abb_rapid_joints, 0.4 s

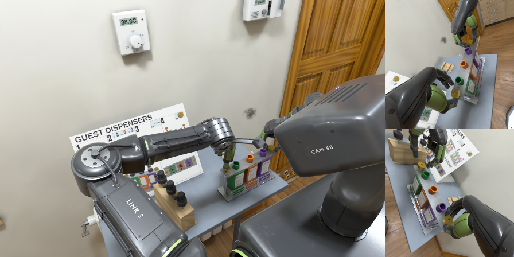R joints 94 83 -89 126 89 -57 8, 404 -275 1041, 0 1 -100, 81 59 1, 18, tips 14 30 125, 24 62 125, 6 63 126, -10 40 66, -21 39 60. L joints 104 20 -94 115 72 -63 58, 401 -69 1066, -1 1 -100, -71 70 1, 31, tips 15 -24 124, 24 -70 125, 6 -70 125, -10 -41 66, -21 -39 60. Torso joints 453. Base. Camera -63 295 1625, 73 -37 -58, -48 -87 -4
T_ROB_R: MoveAbsJ [94.0,83.1,-88.9,125.6,89.0,-56.7,8.1], vmax, fine, tool0;
T_ROB_R: g_MoveTo 18.3;
T_ROB_R: Set_thumb [14.0,29.5,124.7];
T_ROB_R: Set_index [24.0,62.2,125.2];
T_ROB_R: Set_middle [6.3,63.5,125.6];
T_ROB_R: Set_ring [-9.6,39.9,65.9];
T_ROB_R: Set_little [-21.1,38.8,59.6];
T_ROB_L: MoveAbsJ [104.3,19.7,-94.3,114.8,71.8,-63.0,58.4], vmax, fine, tool0;
T_ROB_L: g_MoveTo 31.0;
T_ROB_L: Set_thumb [15.4,-23.9,123.9];
T_ROB_L: Set_index [23.7,-70.3,125.1];
T_ROB_L: Set_middle [6.3,-69.6,125.2];
T_ROB_L: Set_ring [-9.7,-40.7,65.6];
T_ROB_L: Set_little [-21.3,-39.0,59.6];
Set_torso [452.6];
Set_base [0.0,0.0,0.0];

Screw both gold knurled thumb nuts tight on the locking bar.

T_ROB_R: MoveAbsJ [93.5,81.4,-88.0,132.9,70.0,-64.8,43.5], vmax, fine, tool0;
T_ROB_R: g_MoveTo 0.6;
T_ROB_R: Set_thumb [20.0,63.9,110.0];
T_ROB_R: Set_index [21.2,47.1,119.4];
T_ROB_R: Set_middle [5.1,46.5,117.4];
T_ROB_R: Set_ring [-9.5,40.2,60.7];
T_ROB_R: Set_little [-20.1,39.1,55.6];
T_ROB_L: MoveAbsJ [104.2,19.6,-94.3,114.7,71.8,-62.9,58.3], vmax, fine, tool0;
T_ROB_L: g_MoveTo 31.5;
T_ROB_L: Set_thumb [15.2,-23.7,123.9];
T_ROB_L: Set_index [23.1,-70.0,125.2];
T_ROB_L: Set_middle [6.3,-69.4,125.1];
T_ROB_L: Set_ring [-9.7,-39.7,66.4];
T_ROB_L: Set_little [-21.3,-39.8,58.9];
